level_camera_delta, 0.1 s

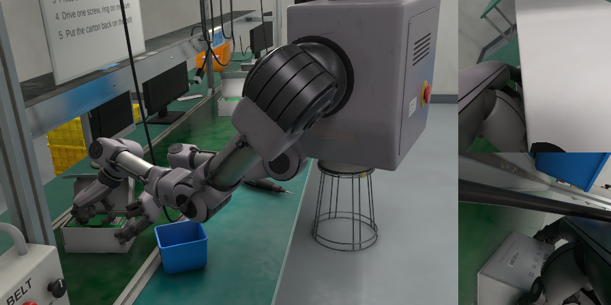R -320 609 1076, -91 39 -9, 10 0 -99, 94, tips 15 -7 124, 26 105 125, 5 99 125, -12 42 57, -28 39 52. L -392 594 1065, -1 100 -4, 100 1 7, 21, tips 15 -21 108, 23 -70 109, 5 -45 65, -12 -42 57, -28 -39 52. Base. Camera 660, -2 36 93, 100 6 0

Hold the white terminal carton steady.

R499500500500500500485t500507502i500495502m500494500r500500500l500499500 L500501500499500500484t501496499i500504498m500500501r500501500l500501501
